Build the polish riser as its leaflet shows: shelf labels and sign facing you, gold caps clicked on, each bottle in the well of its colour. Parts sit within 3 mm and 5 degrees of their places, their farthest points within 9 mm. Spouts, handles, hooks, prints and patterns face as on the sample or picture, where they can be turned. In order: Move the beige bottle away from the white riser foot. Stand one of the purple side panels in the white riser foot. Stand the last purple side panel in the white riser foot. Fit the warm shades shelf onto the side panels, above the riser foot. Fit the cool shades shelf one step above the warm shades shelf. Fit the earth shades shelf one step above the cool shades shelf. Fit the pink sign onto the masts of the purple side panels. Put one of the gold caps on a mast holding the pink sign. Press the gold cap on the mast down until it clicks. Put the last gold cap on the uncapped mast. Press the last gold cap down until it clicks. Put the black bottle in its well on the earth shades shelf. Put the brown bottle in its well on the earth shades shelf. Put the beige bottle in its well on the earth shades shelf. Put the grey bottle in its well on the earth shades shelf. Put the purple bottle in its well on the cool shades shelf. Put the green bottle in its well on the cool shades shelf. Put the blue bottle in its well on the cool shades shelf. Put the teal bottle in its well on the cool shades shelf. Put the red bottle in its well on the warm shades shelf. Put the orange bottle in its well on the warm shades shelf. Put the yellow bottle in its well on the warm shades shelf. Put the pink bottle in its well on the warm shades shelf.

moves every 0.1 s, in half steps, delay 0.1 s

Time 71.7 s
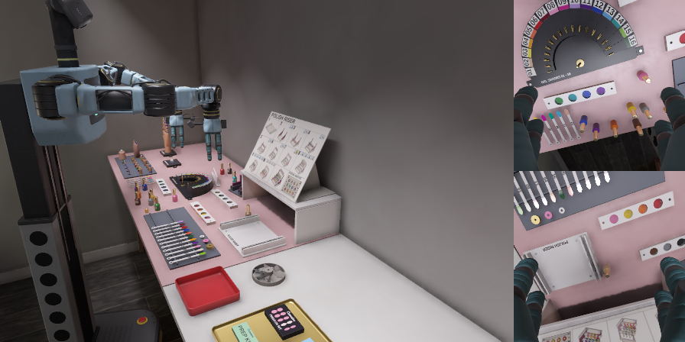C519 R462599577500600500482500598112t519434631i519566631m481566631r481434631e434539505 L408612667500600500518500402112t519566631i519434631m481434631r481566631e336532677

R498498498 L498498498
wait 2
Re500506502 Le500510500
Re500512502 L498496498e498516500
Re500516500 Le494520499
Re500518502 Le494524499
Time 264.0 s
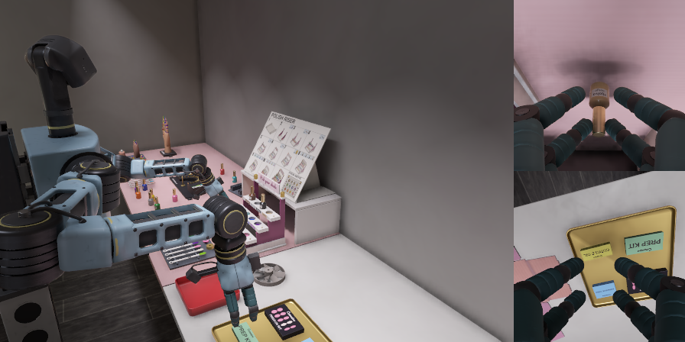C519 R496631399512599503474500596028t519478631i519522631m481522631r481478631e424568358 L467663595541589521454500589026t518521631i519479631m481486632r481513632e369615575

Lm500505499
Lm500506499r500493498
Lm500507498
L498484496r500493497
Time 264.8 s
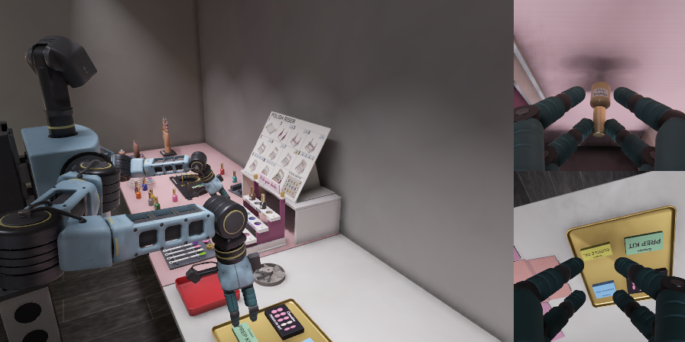C519 R496631399512599503474500596028t519478631i519522631m481522631r481478631e424568358 L467658593541589521454500589026t518521631i519479631m481487632r481512631e369614575

L498462484
hold
hold
hold
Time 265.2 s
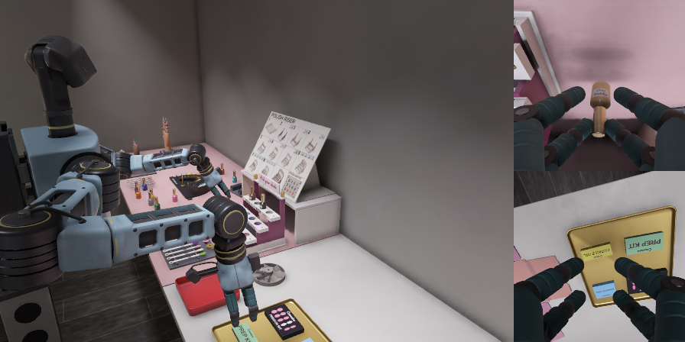C519 R496631399512599503474500596028t519478631i519522631m481522631r481478631e424568358 L467651590541589521454500589026t518521631i519479631m481487632r481512631e369612576

hold
L495478477
L494456449
L494432413
L498422383
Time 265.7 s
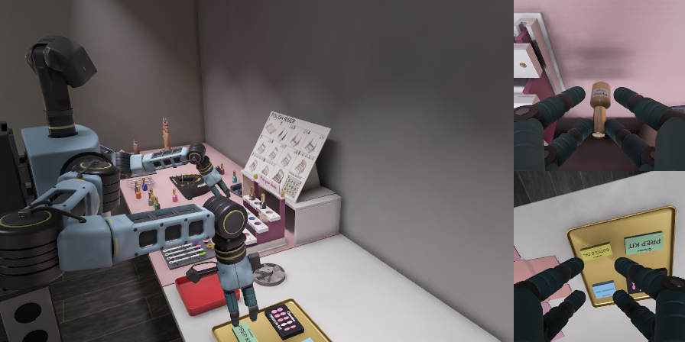C519 R496631399512599503474500596028t519478631i519522631m481522631r481478631e424568358 L467648587541589521454500589026t518521631i519479631m481487632r481512631e369612576

L517424363
L540432356
L573444362498498502500e612470455
L598452375e626452445
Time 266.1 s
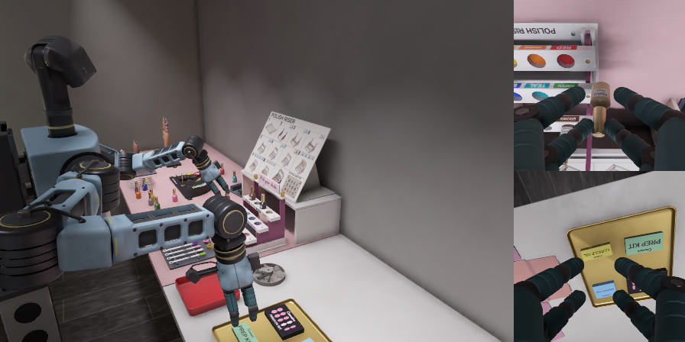C519 R496631399512599503474500597028t519478631i519522631m481522631r481478631e424568358 L469637567541589521454500589026t518521631i519479631m481487632r481512631e377612573

L620460390
L631466401
L635474416500500498500
L629486429
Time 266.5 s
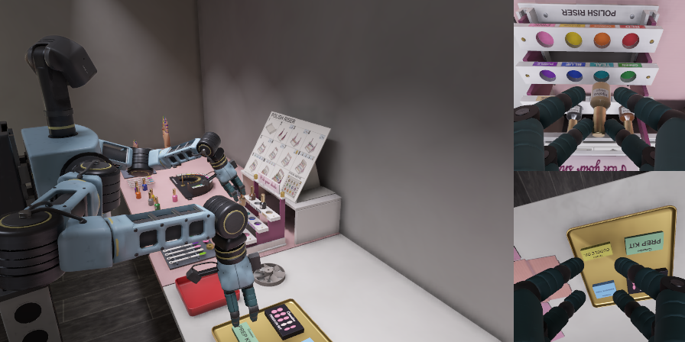C519 R496631399512599503474500596028t519478631i519522631m481522631r481478631e424569358 L488630548539590521453500588026t518521631i519479631m481487632r481512631e397604562

L607498450e576428408
L578508473e553436432
L545508491
hold
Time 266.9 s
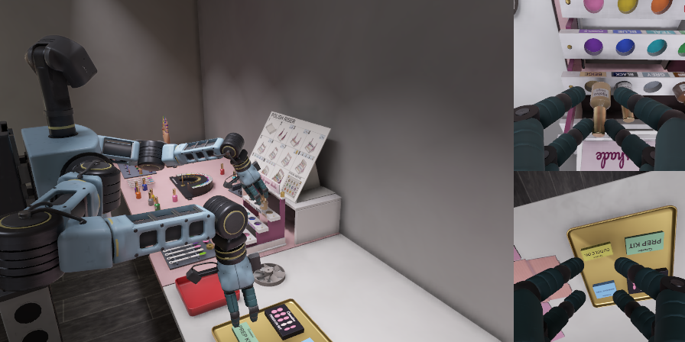C519 R496632398512599503474500597028t519478631i519522631m481522631r481478631e424568358 L506629539539590521453499588026t518521631i519479631m481487632r481512631e412592547

hold
hold
hold
hold
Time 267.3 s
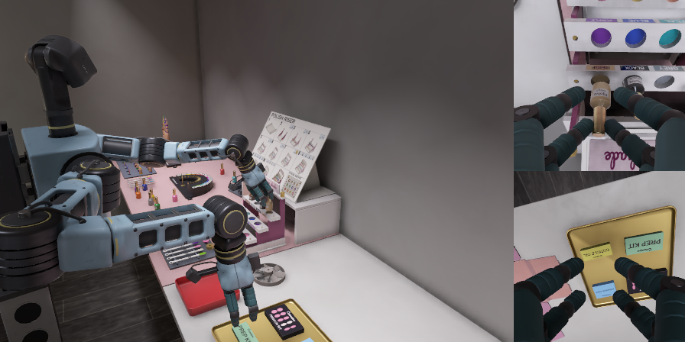C519 R496631399512599503474500596028t519478631i519522631m481522631r481478631e424568358 L509630538540589521453500588026t518521631i519479631m481487632r481512631e413590545

hold
hold
L496498502
hold
L496498502
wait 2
L496504502497502496500
L496510503491502493500
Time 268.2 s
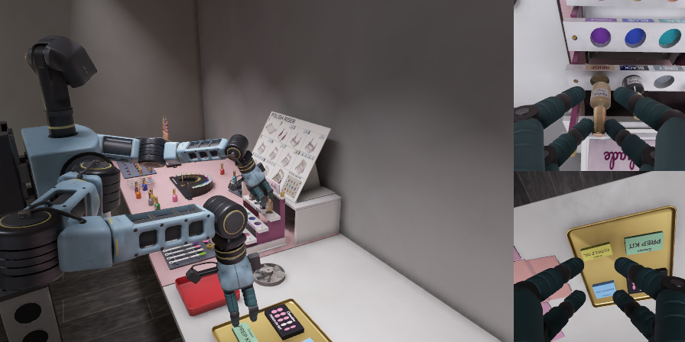C519 R496631399512599503474500596028t519478631i519522631m481522631r481478631e424568358 L509630539540589521453500588026t518521631i519479631m481487632r481512631e413590545

L494516503
L496518503
L496520502
L496520500
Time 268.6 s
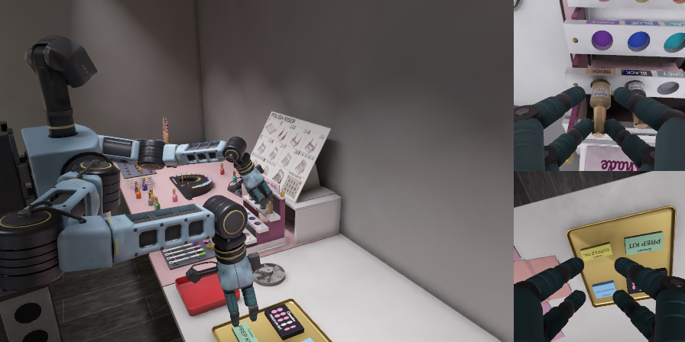C519 R496631399512599503474500596028t519478631i519522631m481522631r481478631e424568358 L509633539543589517454505589026t518521631i519479631m481487632r481512631e411592547

L496514500
hold
hold
hold
hold
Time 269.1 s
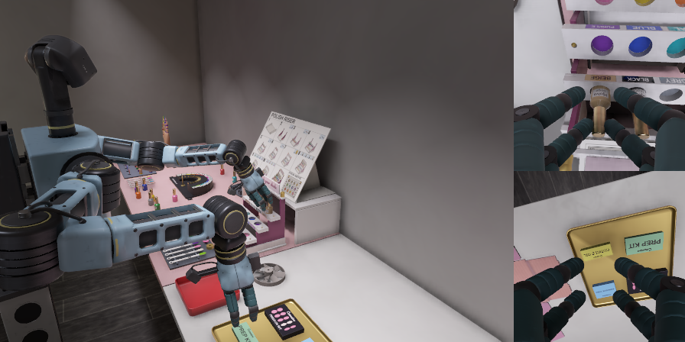C519 R496631399512599503474500596028t519478631i519522631m481522631r481478631e424568358 L509635539543589517454505589026t518521631i519479631m481486632r481513631e411594547

Lm500501499r500499500
Lm500501500r500501500
Lt500502500i500498500m500498500r500502500
Lt500501500i500499500m500498500r500502500
Lt500499500i500501500
Li500501500
Lt500499500m500493499r500506500
Lm500494499
L498490500
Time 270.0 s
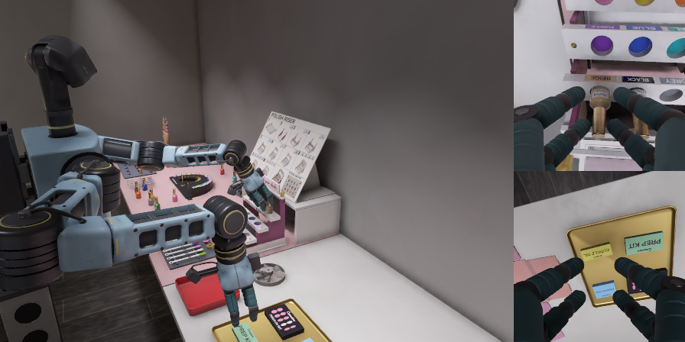C519 R496631399512599503474500596028t519478631i519522631m481522631r481478631e424568358 L509635539543589517454505589025t518521631i519479631m481482632r481517632e411594547

L498474500
L489464505
L474466513498500502500m500501500
L444480532497498506500m500501500
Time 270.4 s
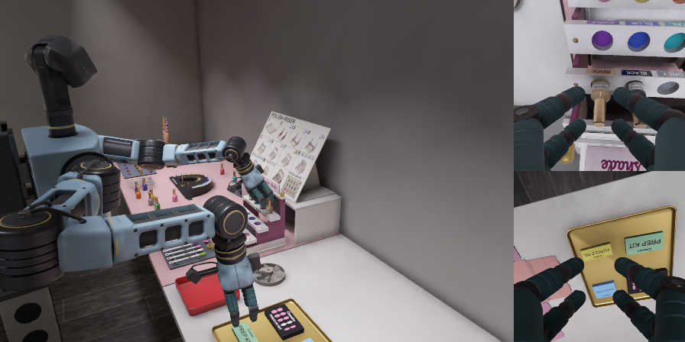C519 R496632399512599503474500596028t519478631i519522631m481522631r481478631e424568358 L509631539543589517454505589025t518521631i519479631m481479631r481521632e411593548

L409496551497496508500
L377508570
L357516581499496508500
L347522586499496508500
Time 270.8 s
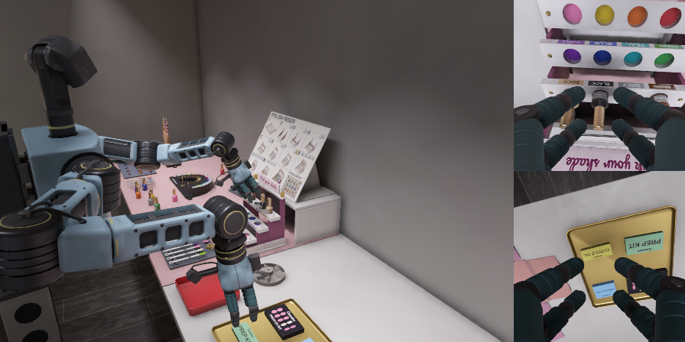C519 R496632399512599503474500596028t519478631i519522631m481522631r481478631e424568358 L495630547540590517452505588025t518521631i519479631m481479631r481521632e403597559

L342526588497496508500
L342528590497496508500
L342528590497496508500
L344528592499496508500
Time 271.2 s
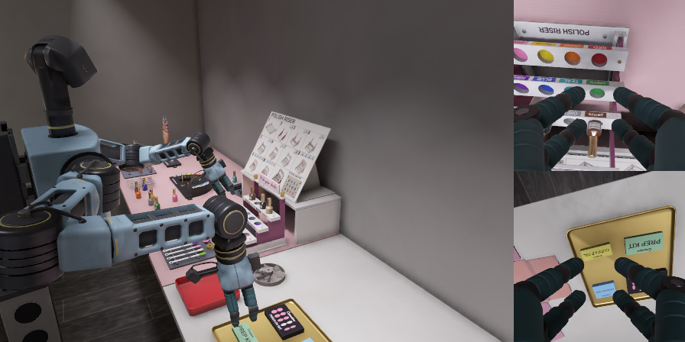C519 R496631399512599503474500596028t519478631i519522631m481522631r481478631e424568358 L470634561537591516450505587025t518521631i519479631m481479631r481521632e383604575

L344526592499496508500
L346526594499496510500
L346524594
L347524596499498508500
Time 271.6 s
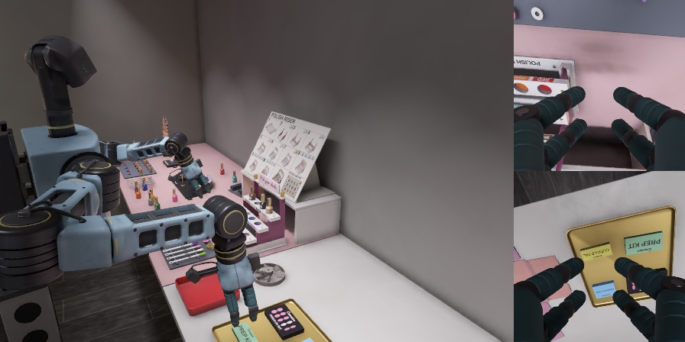C519 R496631399512599503474500596028t519478631i519522631m481522631r481478631e424568358 L446639576534593516448504586025t518521631i519479631m481479631r481521632e357604584

L347522596497498508500
L349522599497496508500
L351520601497496508500
L353518599499496508500
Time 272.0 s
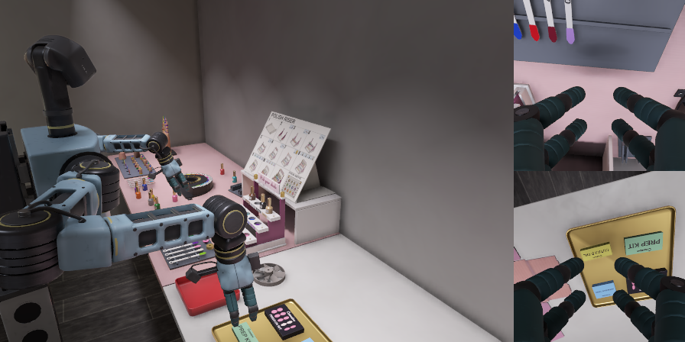C519 R496631399512599503474500596028t519478631i519522631m481522631r481478631e424568358 L421643592530594515447503585025t518521631i519479631m481479631r481521632e331593586

L355518597499496508500
L360520596499496508500
L364522594499496508500e452404466
L370528589499496506500e465430470
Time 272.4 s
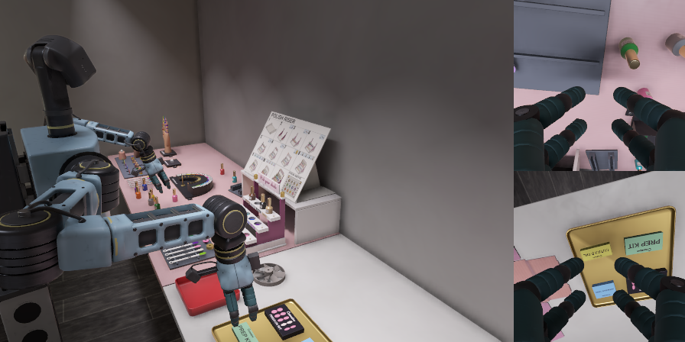C519 R496631399512599503474500596028t519478631i519522631m481522631r481478631e424568358 L398647608526595515445502584025t518521631i519479631m481479631r481521632e315572582

L380532580499496506500
L398534564499496506500
L424534545499496506500
L452526528
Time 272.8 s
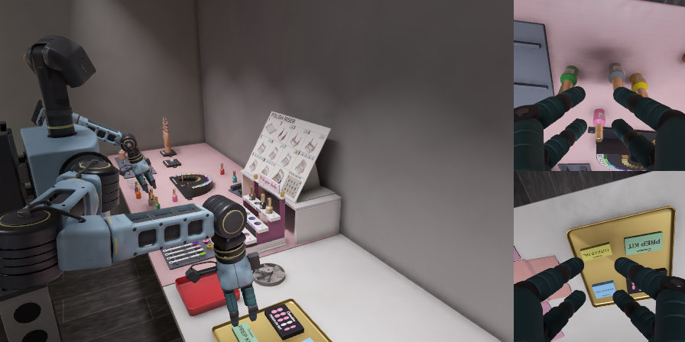C519 R496631399512599503474500596028t519478631i519522631m481522631r481478631e424568358 L380652620523596515444501583025t518521631i519479631m481479631r481521632e310562578

hold
hold
L496502500
hold
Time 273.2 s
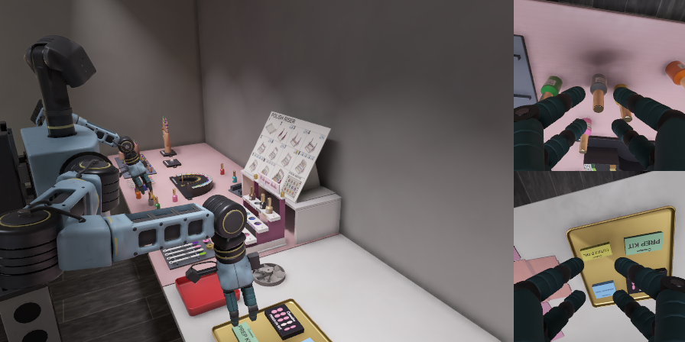C519 R496631399512599503474500596028t519478631i519522631m481522631r481478631e424568358 L375654623522597515443500582025t518521631i519479631m481479631r481521632e310562577

hold
hold
hold
L500500498
L502500496
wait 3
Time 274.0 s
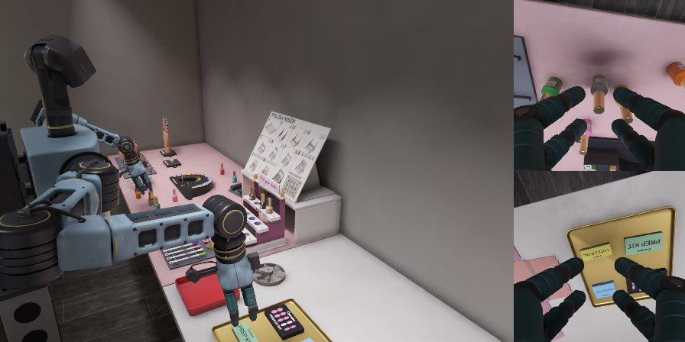C519 R496631399512599503474500596028t519478631i519522631m481522631r481478631e424568358 L376655623521597515443500582025t518521631i519479631m481479631r481521632e310562577

hold
L498516498
L496534498
L496544498
L498542500
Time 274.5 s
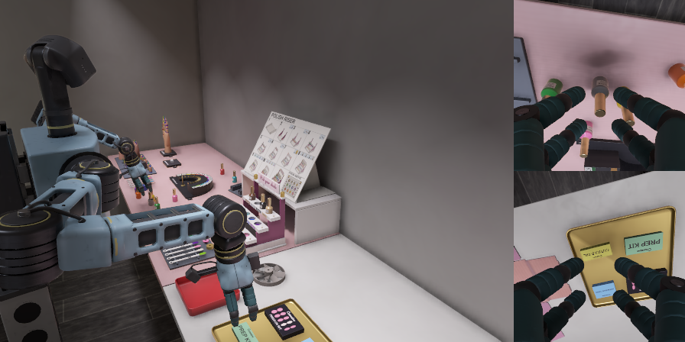C519 R496631399512599503474500596028t519478631i519522631m481522631r481478631e424568358 L376657622521597515443500582025t518521631i519479631m481479631r481521632e310563578

L498528498
hold
hold
hold
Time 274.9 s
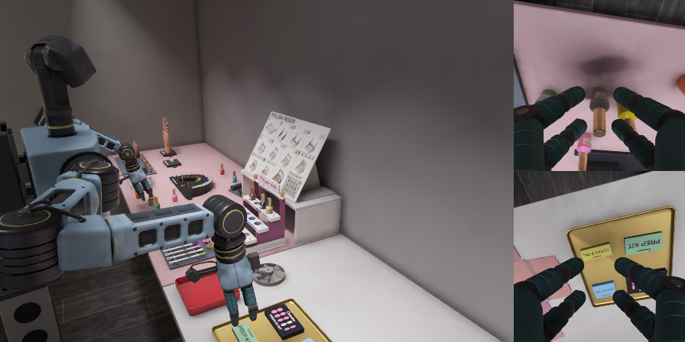C519 R496631399512599503474500596028t519478631i519522631m481522631r481478631e424568358 L375662622521597515443500582025t518521631i519479631m481479631r481521632e311566579

hold
L500500500m500503501r500497501
hold
Lm500503501r500496500
Lm500504500r500495499
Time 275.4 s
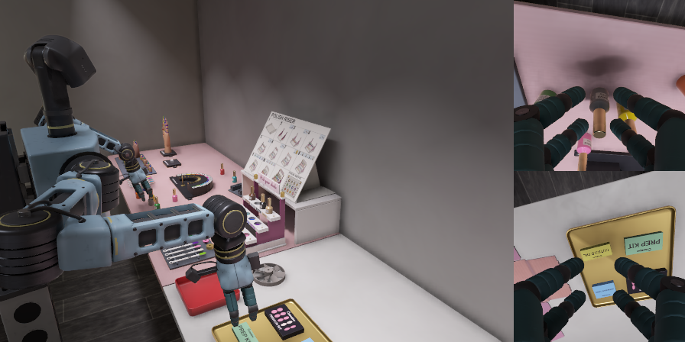C519 R496631399512599503474500596028t519478631i519522631m481522631r481478631e424568358 L375662622521597515443500582025t518521631i519479631m481482632r481519632e311566579

Lm500505499r500495499
Lm500505499r500495499
Lm500505499r500496499
Lr500496500
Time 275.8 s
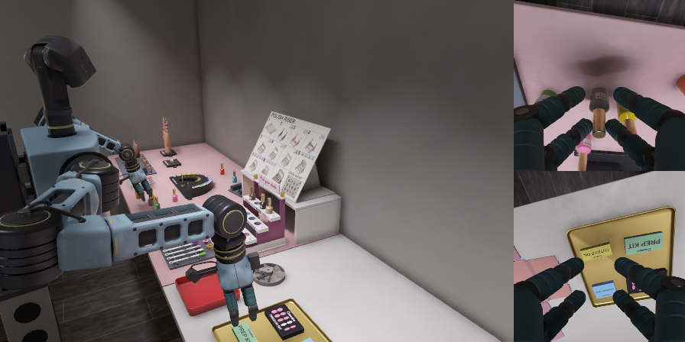C519 R496631399512599503474500596028t519478631i519522631m481522631r481478631e424568358 L375662622521597515443500582025t518521631i519479631m481486632r481514631e311566579

Lm500505499r500496500
Lm500505499
Lm500506499r500494499
Lm500507498r500493498
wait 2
L510478497500498500500
L527456493500496500500
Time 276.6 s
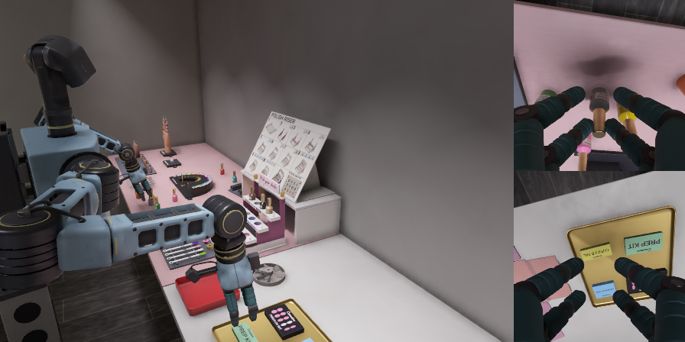C519 R496631399512599503474500596028t519478631i519522631m481522631r481478631e424568358 L375662622521597515443500582025t518521631i519479631m481487632r481513632e311566579

L558438483500494500500
L582436470500492500500
L587444466500492500500
L574456469
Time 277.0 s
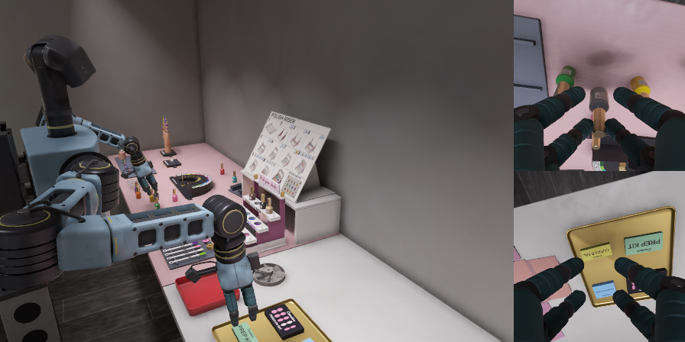C519 R496631399512599503474500596028t519478631i519522631m481522631r481478631e424568358 L385653619521597515440500580025t518521631i519479631m481487632r481513632e312566579

L547474479500496500500
L524486489
hold
hold
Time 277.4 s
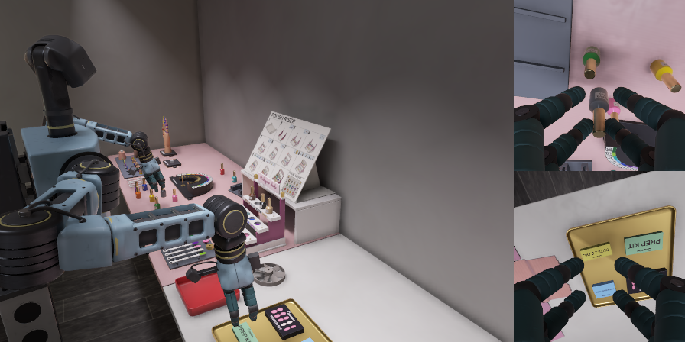C519 R496631399512599503474500596028t519478631i519522631m481522631r481478631e424568358 L393649616520597516438500579025t518521631i519479631m481487632r481513632e314571581

hold
L526492485500498500500
L556484468
L597474447500496498500
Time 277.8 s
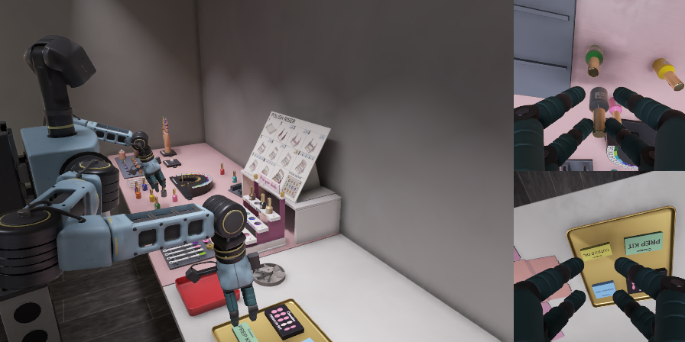C519 R496631399512599503474500596028t519478631i519522631m481522631r481478631e424568358 L395648615520597516438500578025t518521631i519479631m481487632r481513632e314571582

L623466432500494498500
L640462422500492498500
L647460417500492500500
L649460413500492500500e650590512
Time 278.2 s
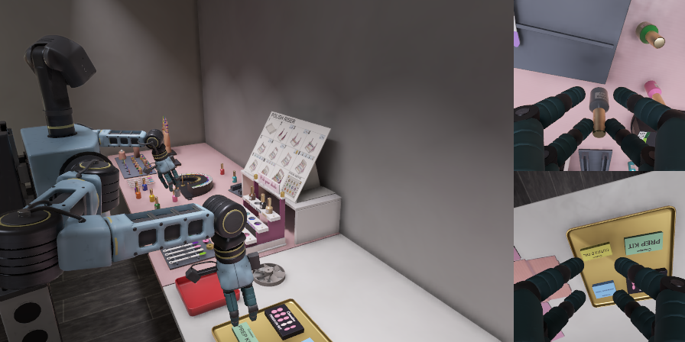C519 R496631399512599503474500596028t519478631i519522631m481522631r481478631e424568358 L414644605520597516435500576025t518521631i519479631m481487632r481513632e325586585

L650462411500492500500
L648462407500492498500
L646462407500492498500
L644462405502492498500
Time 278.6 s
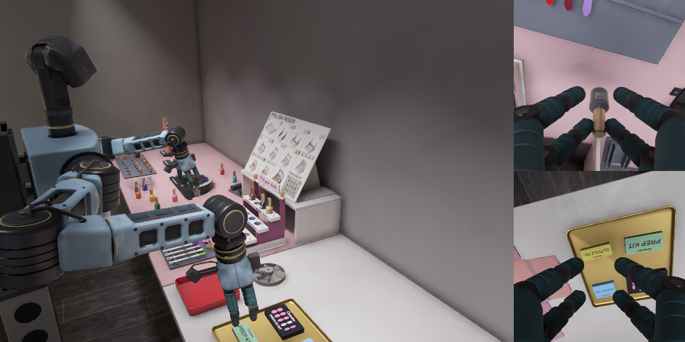C519 R496631399512599503474500596028t519478631i519522631m481522631r481478631e424568358 L438638591518597517432500573025t518521631i519479631m481487632r481513632e350599586

L644464405502490498500
L644464405502490498500
L644464405500488498500
L644466407500488498500
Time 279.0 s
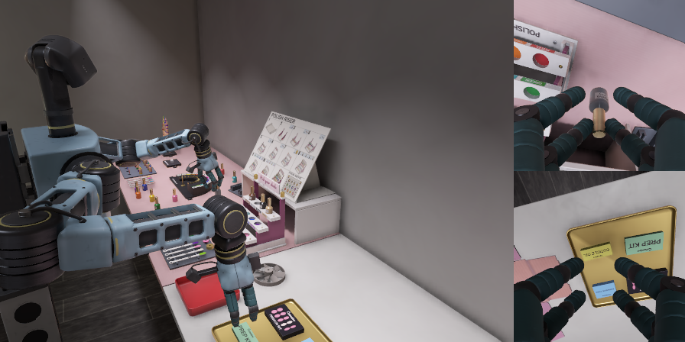C519 R496631399512599503474500597028t519478631i519522631m481522631r481478631e424568358 L462632576517597519428500569025t518521631i519479631m481487632r481513632e377601580

L646472409500488498500
L643480419500488496500
L637490430500490496500
L611498451500492496500
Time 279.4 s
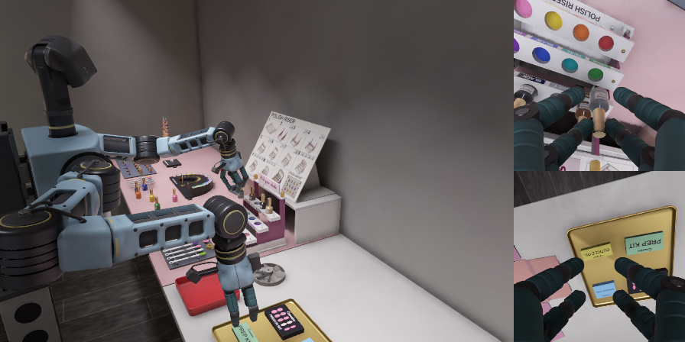C519 R496632399512599503474500597028t519478631i519522631m481522631r481478631e424568358 L486628562515597520423499564025t518521631i519479631m481487632r481513632e401593564

L582506470500494496500
L546506487
hold
hold
